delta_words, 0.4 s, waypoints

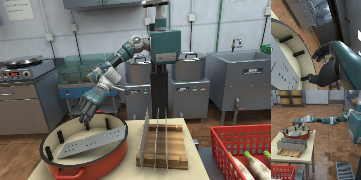R -221 344 576, -51 80 -31, -5 -39 -92, 40, tips 15 20 125, 24 75 125, 6 74 125, -10 40 66, -22 39 59. Camera 495, -3 37 93, 100 8 0

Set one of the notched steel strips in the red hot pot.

R right 6 down 30 away 48 tipnear 17 cw 1 tipright 14 close 1t500500500i500500500m500499500r500500500l500500500
